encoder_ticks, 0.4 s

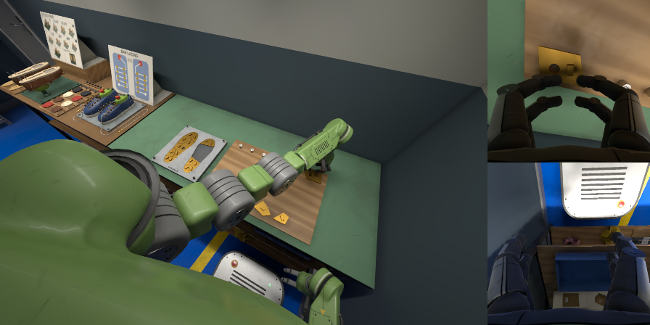R joints -5 -40 -2 125 149 101 64, 189 -189 686, 0 0 -100, 0 100 0, 126, tips 18 -74 147, 18 74 147, -18 74 147, -18 -74 147. L joints -26 56 3 34 142 112 93, 641 -66 868, 4 2 -100, -24 97 1, 19, tips 19 18 130, 18 -17 130, -18 -17 131, -18 17 130. Torso joints 699. Base. Head 27 54. Camera 97 31 1535, 52 27 -81, 46 -89 0
1991,1596,2030,3474,3740,3199,2772,126,18,-74,147,18,74,147,-18,74,147,-18,-74,147,1753,2689,2085,2436,3658,3322,3109,19,19,18,130,18,-17,130,-18,-17,131,-18,17,130,699,0,0,2048,2356,2668

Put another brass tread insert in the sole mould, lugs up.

1991,1596,2030,3474,3740,3199,2772,126,18,-74,147,18,74,147,-18,74,147,-18,-74,147,1756,2683,2088,2441,3659,3322,3106,19,19,17,130,18,-18,130,-18,-17,131,-18,18,131,698,0,0,2048,2356,2668
